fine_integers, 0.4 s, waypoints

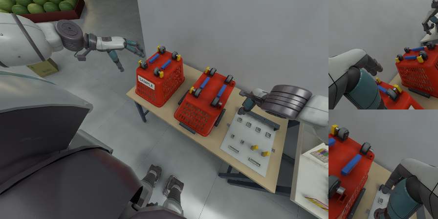R 550 -199 319, 2 0 -100, 98 -18 2, 24, tips 21 27 153, 22 89 155, 9 54 93. L 481 430 417, 31 -29 -90, -68 60 -43, 119, tips 21 14 152, 30 -130 154, 6 -130 154. Base. Camera 107 30 809, 43 23 -87, 47 -88 0
54989,-19902,31856,24019,20051,218,2443,2138,2666,15326,2207,8914,15479,862,5384,9290,48120,42979,41717,-11925,26571,-6008,11900,2134,1356,15192,2989,-12962,15359,577,-13014,15447,0,0,0

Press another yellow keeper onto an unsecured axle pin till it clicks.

53554,-32404,23762,24021,20184,136,2424,2118,2673,15347,2184,8943,15480,858,5383,9300,48117,42984,41703,-11927,26582,-5992,11900,2134,1351,15193,2989,-12957,15361,574,-13008,15449,-5,3,0
